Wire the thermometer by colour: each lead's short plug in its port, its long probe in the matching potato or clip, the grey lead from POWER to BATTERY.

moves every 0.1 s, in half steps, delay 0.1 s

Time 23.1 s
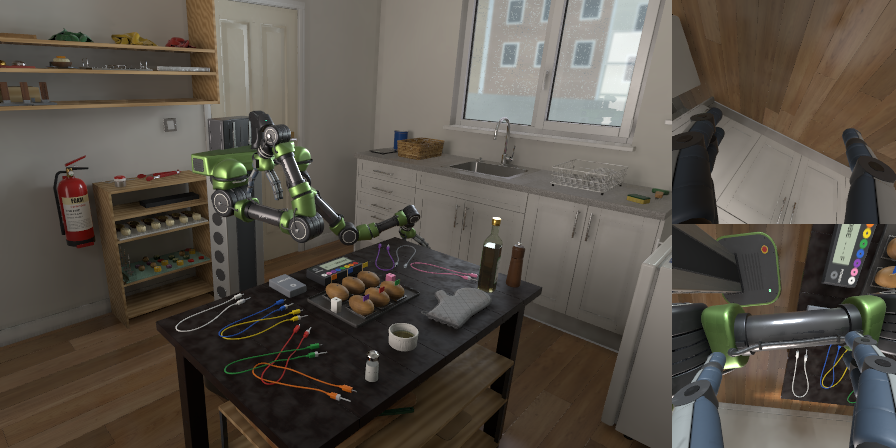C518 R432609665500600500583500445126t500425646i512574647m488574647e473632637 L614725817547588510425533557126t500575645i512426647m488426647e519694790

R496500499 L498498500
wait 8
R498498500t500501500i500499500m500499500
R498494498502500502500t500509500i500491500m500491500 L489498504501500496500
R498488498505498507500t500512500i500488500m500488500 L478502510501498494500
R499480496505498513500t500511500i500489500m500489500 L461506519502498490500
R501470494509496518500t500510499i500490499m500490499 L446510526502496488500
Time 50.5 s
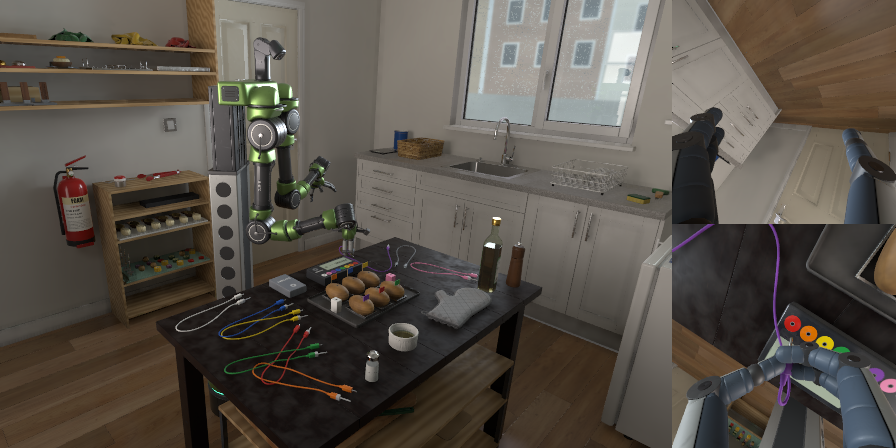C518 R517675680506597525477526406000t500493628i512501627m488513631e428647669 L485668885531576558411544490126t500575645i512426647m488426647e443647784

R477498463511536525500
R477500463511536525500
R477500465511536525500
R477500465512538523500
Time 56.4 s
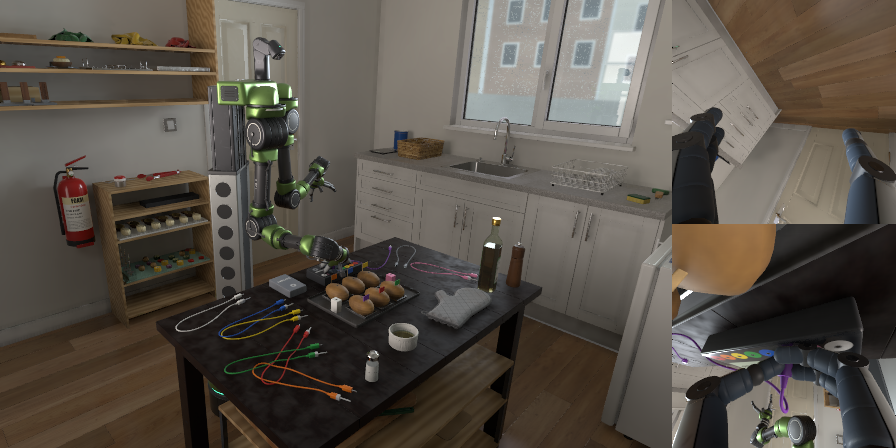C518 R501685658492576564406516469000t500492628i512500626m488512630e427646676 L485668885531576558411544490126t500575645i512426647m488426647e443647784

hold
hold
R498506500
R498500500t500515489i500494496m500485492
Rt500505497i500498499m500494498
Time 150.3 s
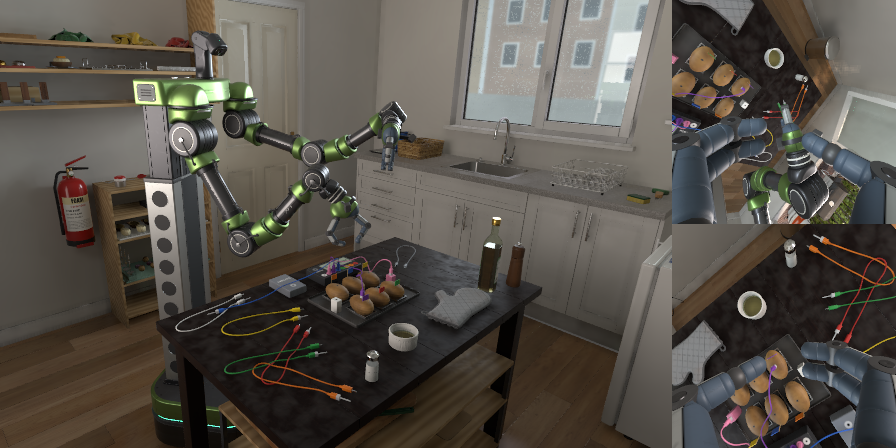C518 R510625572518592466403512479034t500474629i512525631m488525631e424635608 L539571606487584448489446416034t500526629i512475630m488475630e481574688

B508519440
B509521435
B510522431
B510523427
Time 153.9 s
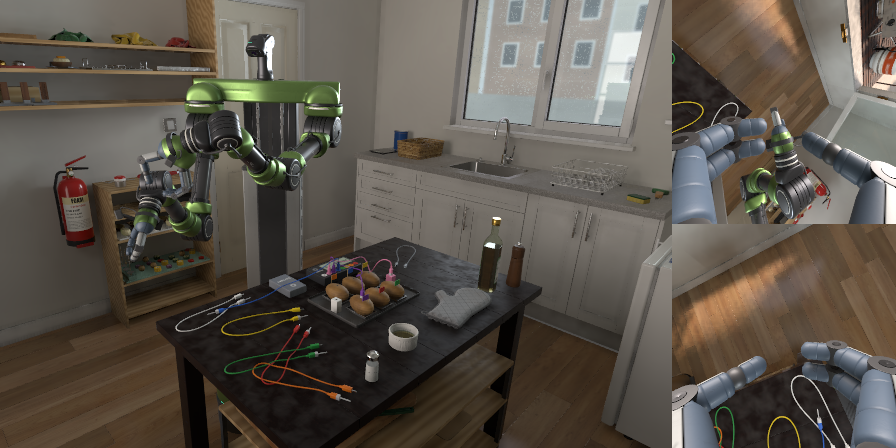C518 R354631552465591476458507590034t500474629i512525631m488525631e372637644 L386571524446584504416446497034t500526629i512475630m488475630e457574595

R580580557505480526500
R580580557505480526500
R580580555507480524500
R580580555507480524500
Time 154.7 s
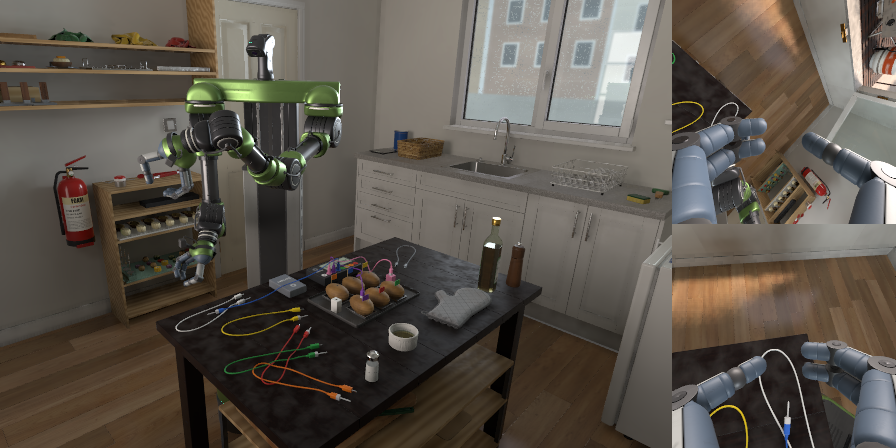C518 R381659571445579471439485578034t500474629i512525631m488525631e379646676 L387571524446584504416446497034t500526629i512475630m488475630e457574595

R578580555505480524500
R578580555507480524500
R578578555505480524500
R568566549506484522500
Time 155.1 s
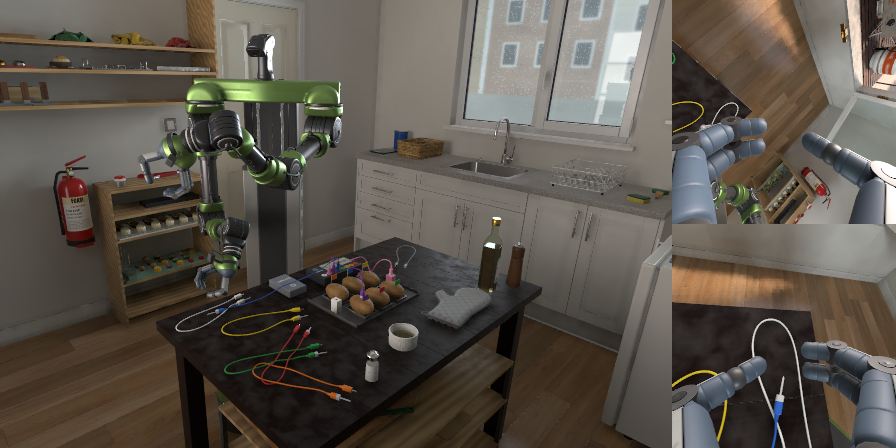C518 R395673580437571467433473569034t500474629i512525631m488525631e376646684 L387571524446584504416446497034t500526629i512475630m488475630e457574595

R553554540503486515500
R532532525502492509500
R516514513
hold
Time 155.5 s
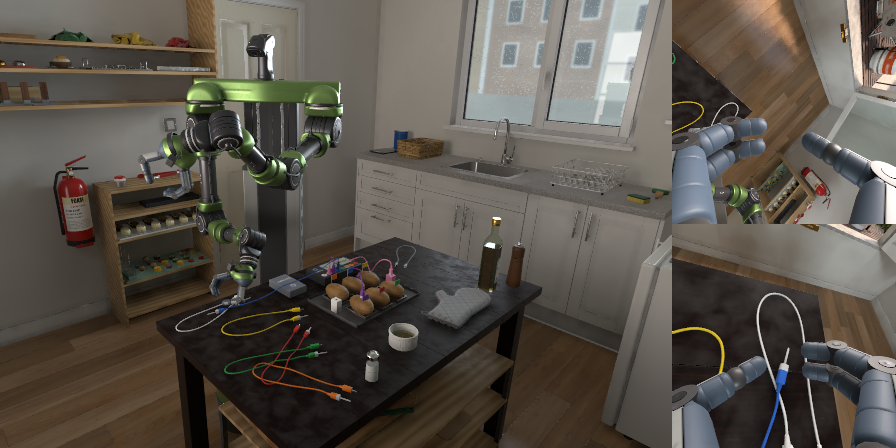C518 R403682586434565463431465563034t500474629i512525631m488525631e375646686 L387571524446584504416446497034t500526629i512475630m488475630e457574595

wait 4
R500500500
hold
hold
hold
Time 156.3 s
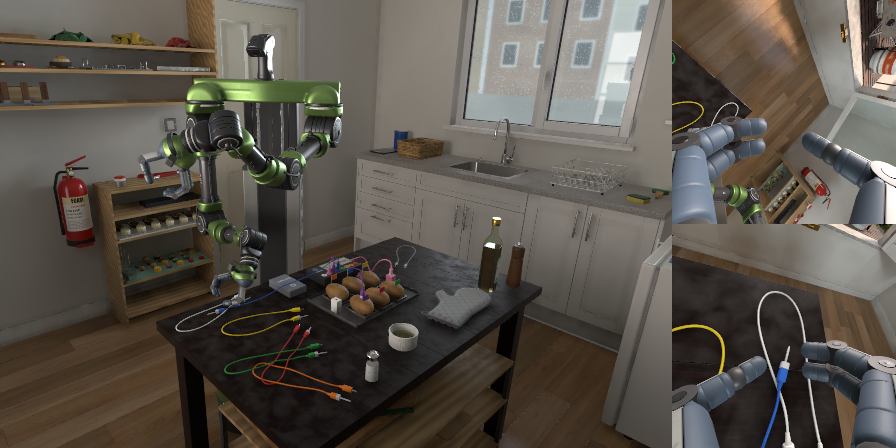C518 R403682586434565463431465563034t500474629i512525631m488525631e375646686 L387571524446584504416446497034t500526629i512475630m488475630e457574595

R498512508t500504500i500496500m500496500
R496526511i500495500m500495500
R495536515t500505500i500495500m500495500
R495538515t500500501i500499500m500499500
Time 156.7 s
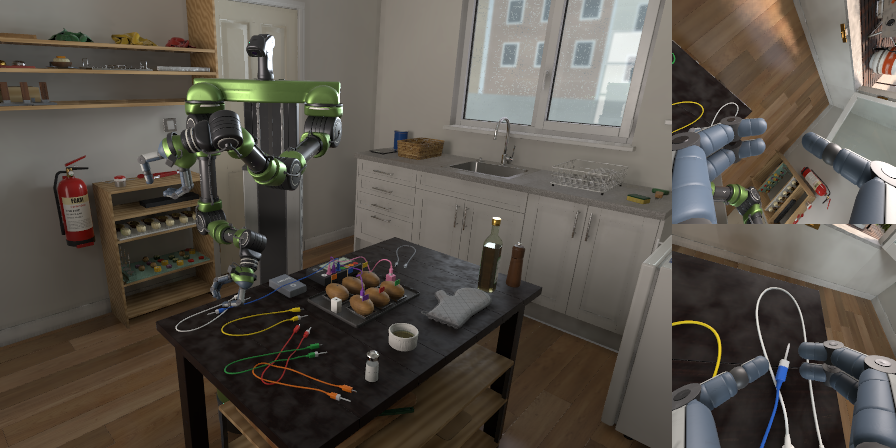C518 R403685587434565463431465563027t500477629i512521631m488521631e374646687 L387571524446584504416446497034t500526629i512475630m488475630e457574595

R495538513t500506497i500496498m500496498
R496534507t500502500i500498500m500498500
R499528504t500506497i500496498m500496498
R502520502t500501502i500498501m500498501
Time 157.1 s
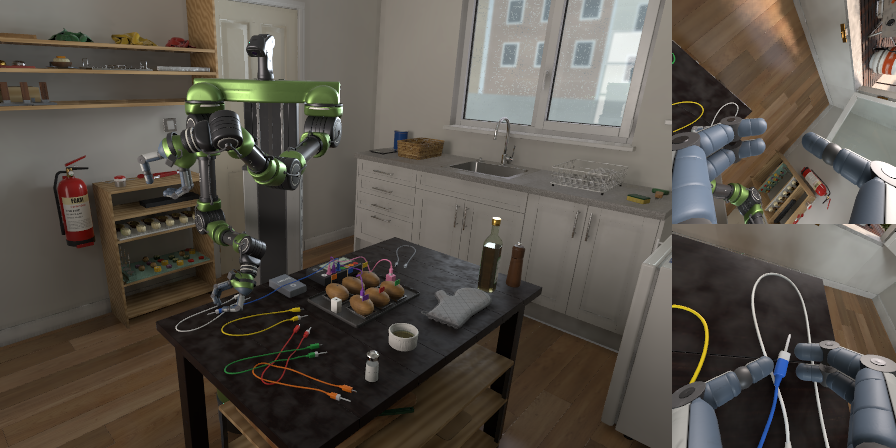C518 R402691589434565463431465563020t500481628i512518630m488518630e373646688 L387571524446584504416446497034t500526629i512475630m488475630e457574595

R502512502t500503502i500496501m500496501
R502506502t500503502m500496501
R500504502t500504501i500496500m500495500
R498506502t500504500i500495500m500495500
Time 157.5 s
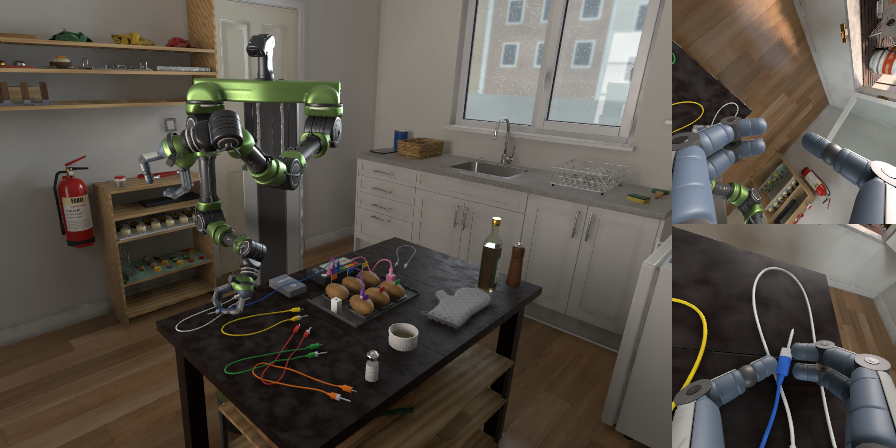C518 R402693589434565463431465563012t500485629i512515631m488514631e373646688 L387571524446584504416446497034t500526629i512475630m488475630e457574595

Rt500504500i500495500m500495500
Rt500499501i500495500m500501500
R499504504502500500500i500495500
Ri500495500m500501500
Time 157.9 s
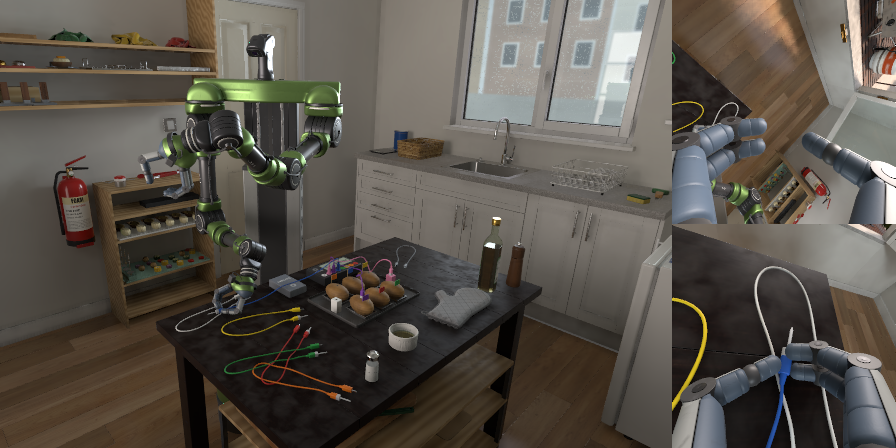C518 R402694589434565463430465563005t500488629i512509631m488513631e373646688 L387571524446584504416446497034t500526629i512475630m488475630e457574595

Ri500495500
Ri500495500
Ri500495500
Rt500504498i500497498m500496498
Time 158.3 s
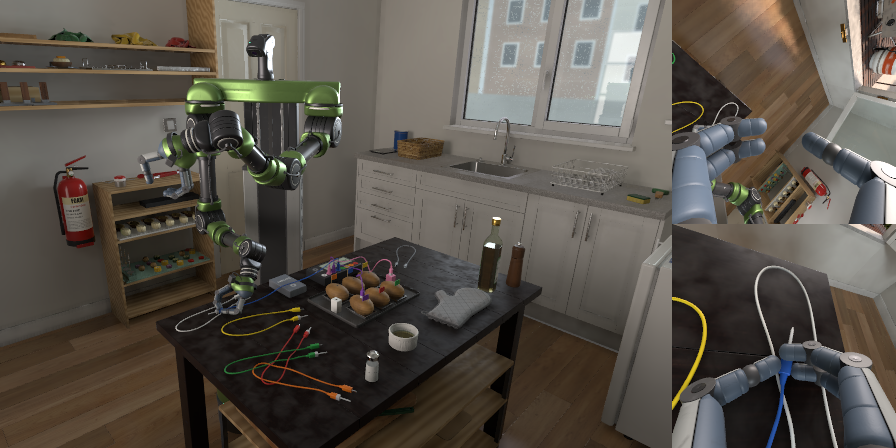C518 R402694589434566463430465563003t500488629i512504631m488513631e373646688 L387571524446584504416446497034t500526629i512475630m488475630e457574595

R499500504t500512492i500492493m500489494
R499498504t500519485i500487489m500483490
R499496504t500518486i500487491m500482490
Rt500515489i500490494m500483490
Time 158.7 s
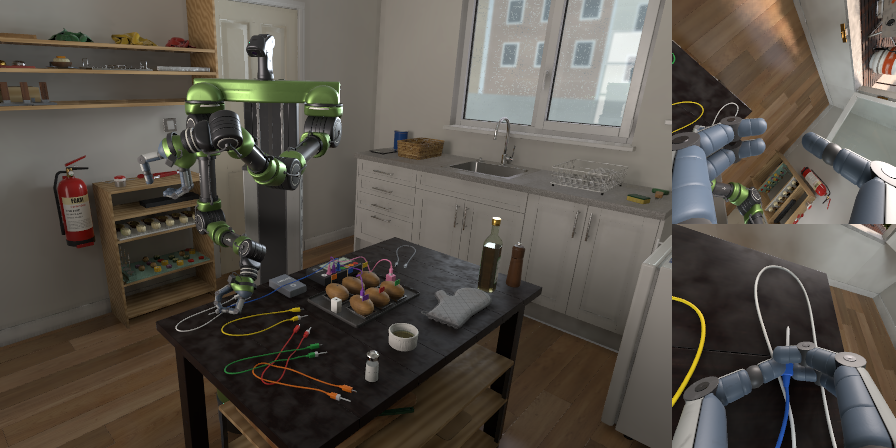C518 R402694589434566464431465563000t500493625i512498626m488513630e373646688 L387571524446584504416446497034t500526629i512475630m488475630e457574595

Rt500511493i500494497m500485492
Rt500508496i500497499m500488494
Rt500506498i500499500m500490496
Rt500506497i500499499
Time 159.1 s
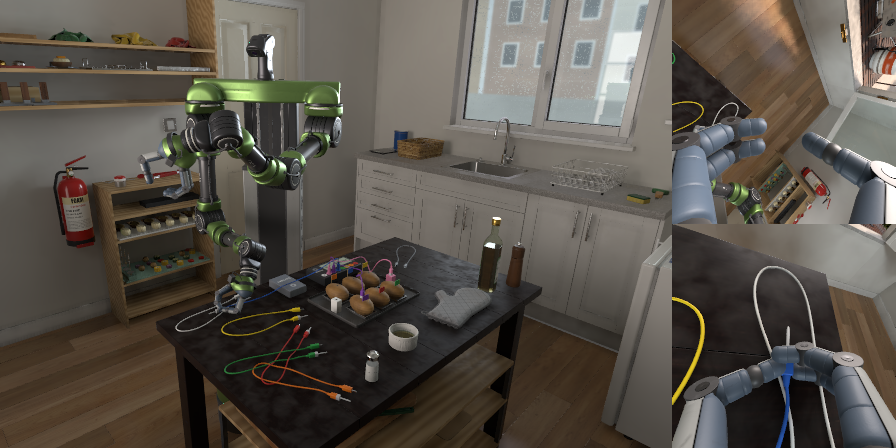C518 R402693589434566464431465563000t500493626i512498628m488513631e373646688 L387571524446584504416446497034t500526629i512475630m488475630e457574595

Rt500507496i500497498m500490495
hold
hold
L516496503500498500500
L532494505498494500500
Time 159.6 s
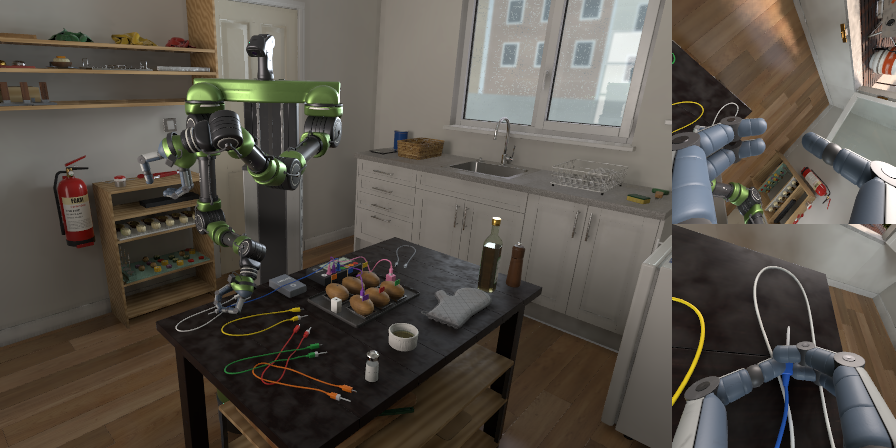C518 R402693589434566464431465563000t500493627i512499628m488513631e373646688 L387571524446584504416446497034t500526629i512475630m488475630e457574595

L552492505498492500500
R502496500 L569492504498490500500
R504484503 L591488503496486499500
R507470506 L614486503496482499500
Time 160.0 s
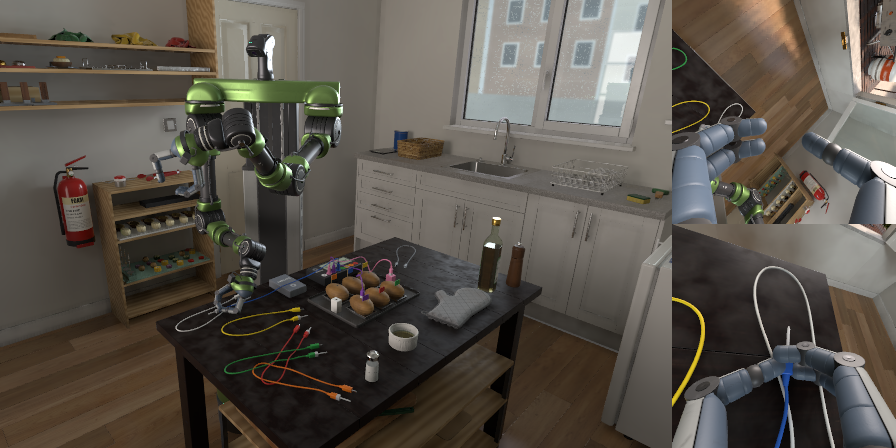C518 R402693589434566464431465563000t500493627i512498628m488513631e373646688 L396570524446584500416446493034t500526629i512475630m488475630e461578595

R511454506 L628482504494478499500
R517438508502500500500 L634482503494478499500
R529416510504500499500 L636482504496478499500
R544400515507498495500 L636482504496478499500
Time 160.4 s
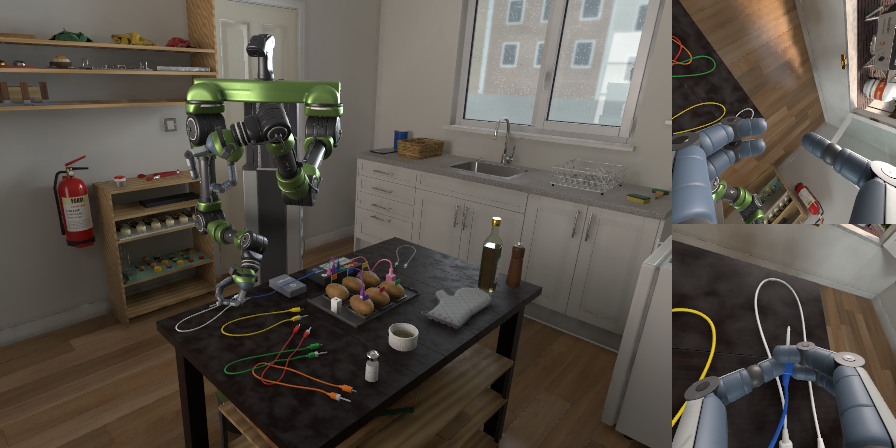C518 R404685590434566464430465563000t500493627i512498628m488513631e373646688 L418567524447584490417446485034t500526629i512475630m488475630e471587595

R565398524515496489500 L636482504496478499500
R582406529520494484500t500509494i500495497m500488494 L634482503494478499500
R597426534527492479500t500511492i500493495m500486492 L634482503495480497500
R605444536532490476500t500513490i500492494m500485491 L634484503496480497500
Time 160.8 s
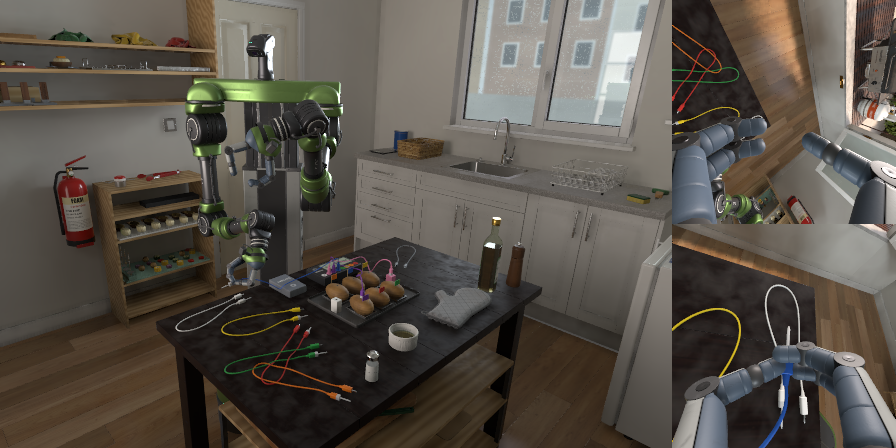C518 R418667595442575469425465556000t500493627i512498628m488513631e380646680 L445564524450584479420446474034t500526629i512475630m488475630e487592596

R609460537536488475500t500515489i500491493m500483490 L634482503496478499500
R609470537536488475500t500516487i500490493m500481489 L634482503496478499500
R609478537536488473500t500517486i500490492m500480488 L634482503494478499500
R609482537536488473500 L632482503495478497500
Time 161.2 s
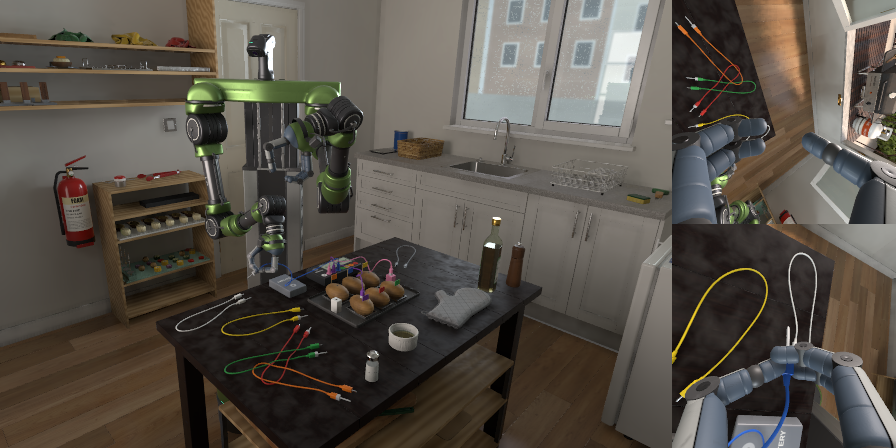C518 R435661601454587481417466545000t500493626i512496627m488513631e388645673 L466561524453584472423446466034t500526629i512475630m488475630e497593597

R607486536537490471500t500517487 L632482505495478497500
R606486538534490472500i500491493 L630482504495478497500
R606488538534490472500 L632482505494478499500
R608488539534488472500 L632482503494478499500
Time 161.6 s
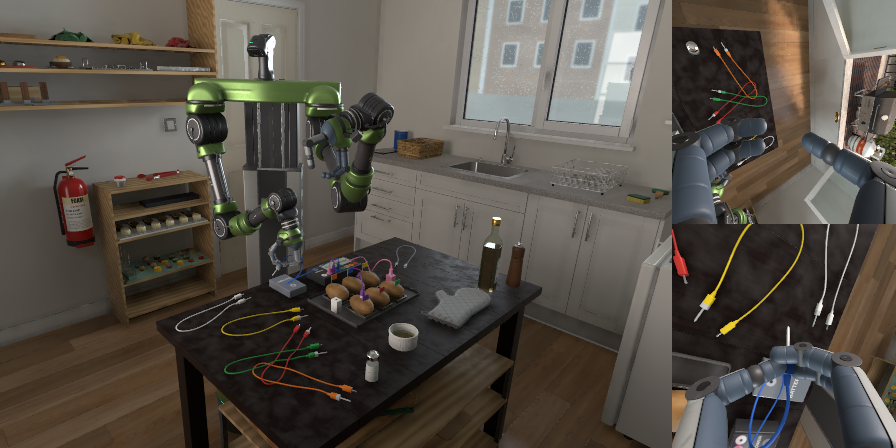C518 R457659608471596500409472530000t500493626i512496627m488513631e400641664 L492558524459583462428445457034t500526629i512475630m488475630e513592600

R609488537537488471500 L632482503494478499500
R607488536537488471500 L630482504496478499500
R607488536537488471500 L630482504496478499500
R607490536535490470500 L630480504495478497500
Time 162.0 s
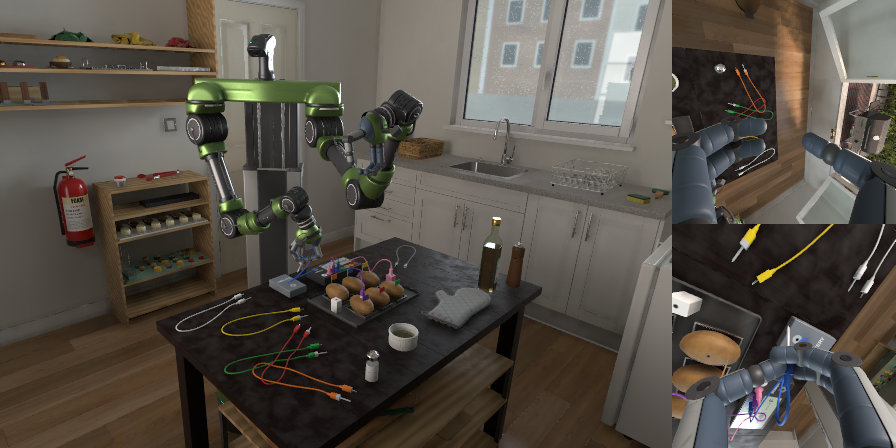C518 R475658614484597517404481519000t500493626i512496627m488513631e406638659 L513556525464582456434444450034t500526629i512475630m488475630e522590603

R608492539535490470500 L630480502495476497500
R608496539535490470500 L632482505495476497500
R606502538535488470500 L632482505494478499500
R606508538534488472500 L632480505494478499500
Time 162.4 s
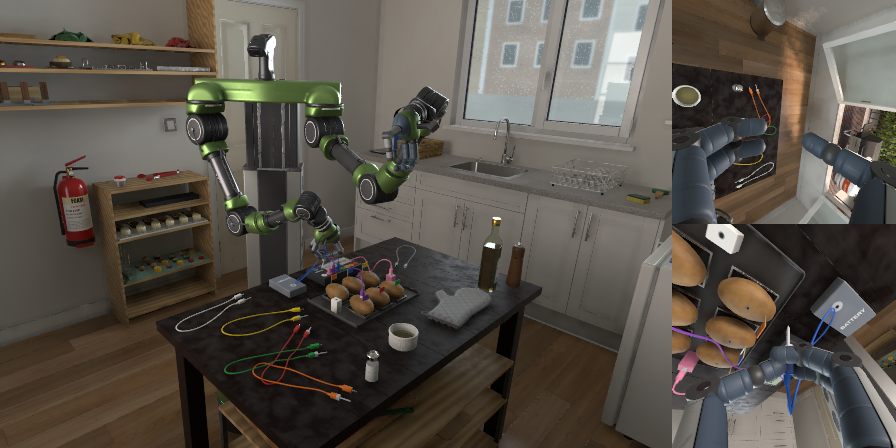C518 R494656621498593537401494510000t500494626i512496627m488514631e413634654 L537553525472581449440443443034t500526629i512475630m488475630e534586607

R607516536534490472500 L630482504494478499500
R603526536532492472500 L630482504495478497500
R582540529527494477500 L630482504495476497500
R559548522520496482500 L628480504495478497500
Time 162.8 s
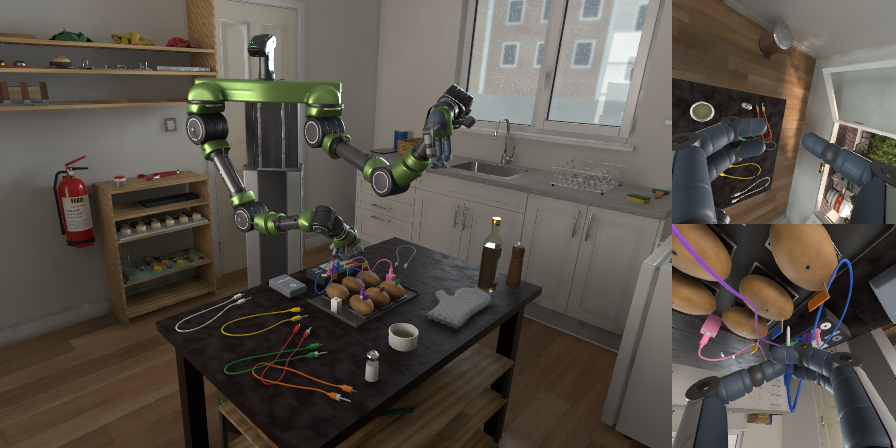C518 R513659628509583556400508503000t500494626i512496627m488514631e421628650 L561550525479579443448442438034t500526629i512475630m488475630e544581611

R530538512510498490500 L611482505494480499500
R511520506 L589484506496484499500
Rt500515489i500491494m500480488 L554490505
Rt500512492i500494496m500483490 L524494503498494498500
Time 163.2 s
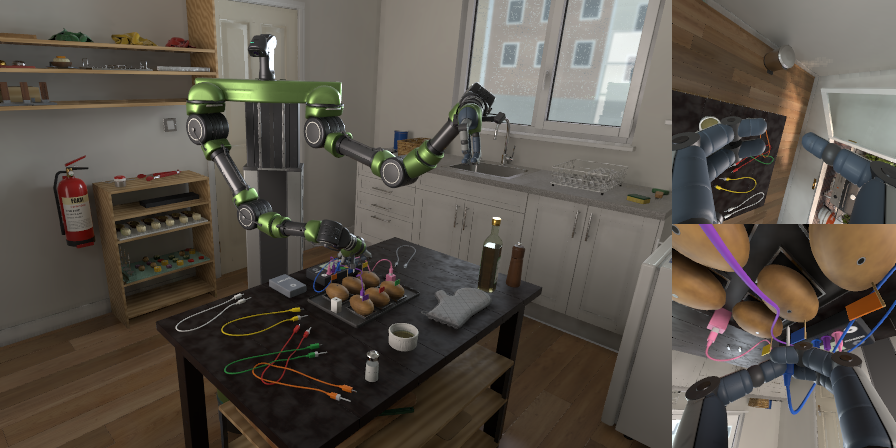C518 R519665630512578561401514502000t500494626i512496627m488514631e425625648 L580547525486578439455440434034t500526629i512475630m488475630e551574616

Rt500509495i500497498m500486492
Rt500507497i500499499m500488494
hold
Rt500507496i500497498
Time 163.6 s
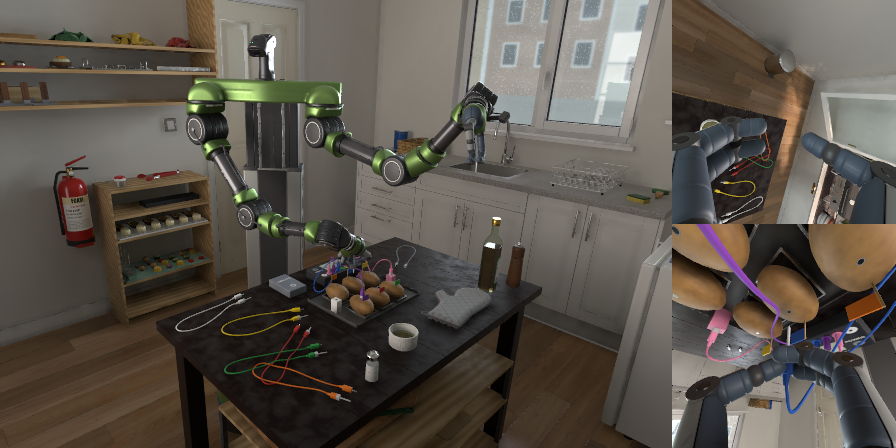C518 R519665630512578561401514502000t500493627i512498628m488513632e425625648 L582547525488578439455440433034t500526629i512475630m488475630e552573616

hold
L495496505
R497498504 L491496504
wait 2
L495498503
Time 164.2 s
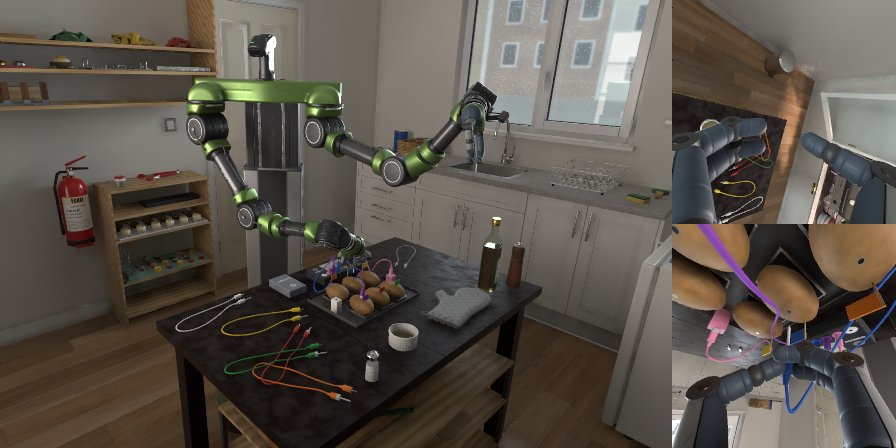C518 R519665630512578561401514503000t500493627i512498628m488513632e425625649 L582547525488578438455440433034t500526629i512475630m488475630e552573616

hold
hold
R499508504
R501516504
R501516504
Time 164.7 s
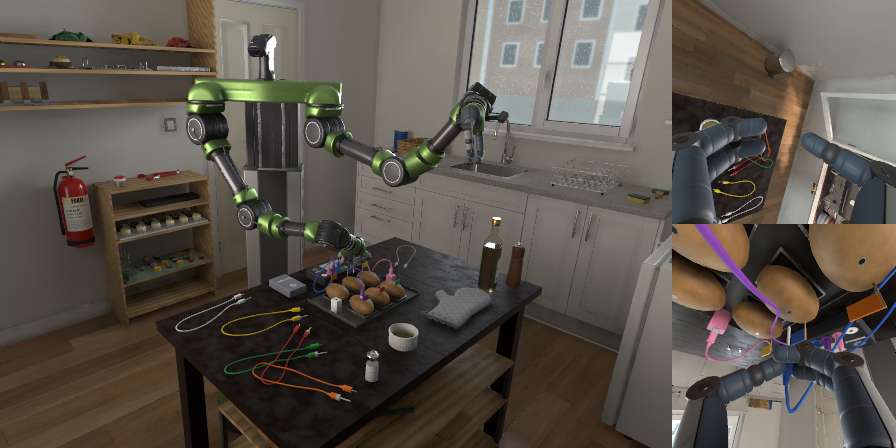C518 R519666631512578561401514503000t500493627i512498628m488513632e425625649 L582547525488578438455440433034t500526629i512475630m488475630e552573616

R499508504
hold
hold
hold
R499506496502500498500
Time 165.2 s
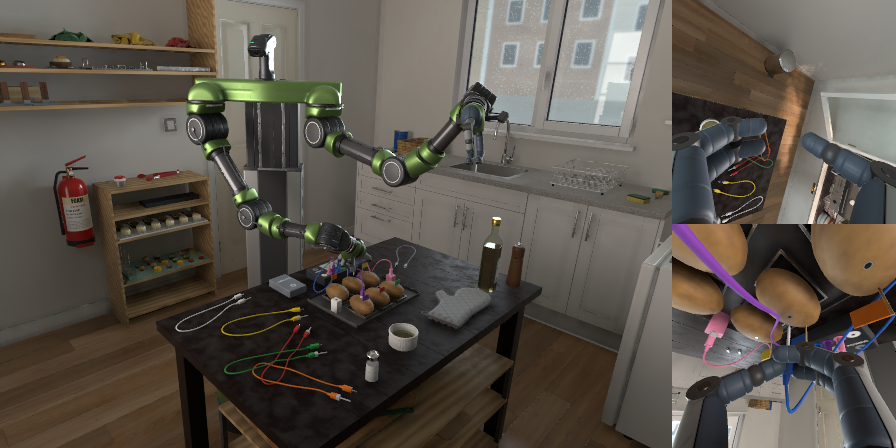C518 R519668631512578561401514502000t500493627i512498628m488513632e425625649 L582547525488578438455440433034t500526629i512475630m488475630e552573616

R499514494
R499516496
R498512502502500500500
R499508506
